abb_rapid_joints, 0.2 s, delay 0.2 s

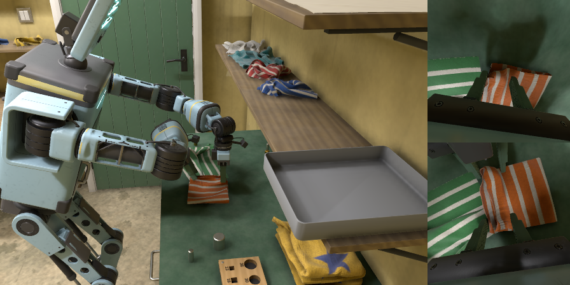R joints 95 5 -99 99 -135 94 101, 455 26 851, 46 -14 -88, -9 -99 11, 44. L joints 93 8 -83 62 -104 80 48, 568 13 838, -2 -12 -99, -9 -99 12, 44. Torso joints 449. Base. Camera 404 -1123 1600, 10 88 -47, 99 -11 0
T_ROB_R: MoveAbsJ [94.6,4.7,-99.3,99.1,-134.7,94.3,101.1], vmax, fine, tool0;
T_ROB_R: g_MoveTo 44.2;
T_ROB_L: MoveAbsJ [92.8,7.7,-83.0,61.6,-103.5,80.0,47.6], vmax, fine, tool0;
T_ROB_L: g_MoveTo 43.6;
Set_torso [448.6];
Set_base [0.0,0.0,0.0];

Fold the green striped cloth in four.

T_ROB_R: MoveAbsJ [94.5,5.1,-99.0,99.5,-134.9,93.6,101.3], vmax, fine, tool0;
T_ROB_L: MoveAbsJ [93.2,7.2,-83.4,61.1,-103.7,80.9,47.8], vmax, fine, tool0;
Set_base [0.1,0.0,0.0];
